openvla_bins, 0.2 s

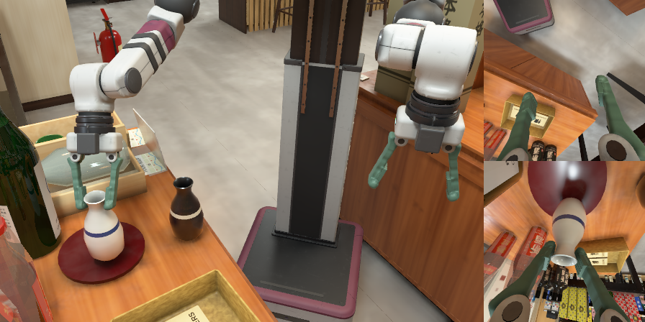R -260 71 795, -1 100 6, 100 1 -2, 32. L 264 36 689, 0 83 55, 96 16 -24, 100. Camera 1307, 0 -83 -55

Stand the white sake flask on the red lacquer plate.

125 133 120 128 130 128 0 128 128 128 128 128 128 255
